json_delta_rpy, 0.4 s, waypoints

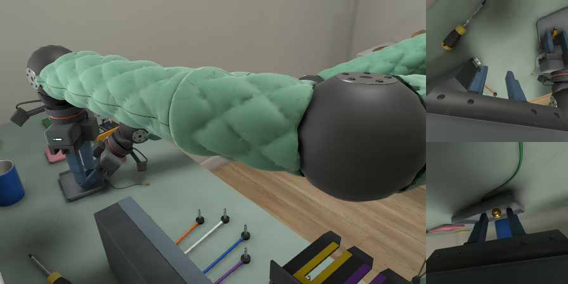R 1151 145 24, 68 31 -66, -41 91 0, 38. L 1022 300 180, 0 0 -100, 17 -99 0, 38. Camera 618 794 582, 22 -83 -52, -97 -23 -5

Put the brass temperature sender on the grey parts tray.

{"right": {"position": {"x": -35.9, "y": -18.0, "z": 64.4}, "rotation": {"roll": 0.1, "pitch": 0.0, "yaw": 0.0}}, "left": {"position": {"x": -0.1, "y": 0.1, "z": 0.1}, "rotation": {"roll": 0.1, "pitch": 0.0, "yaw": 0.0}}}
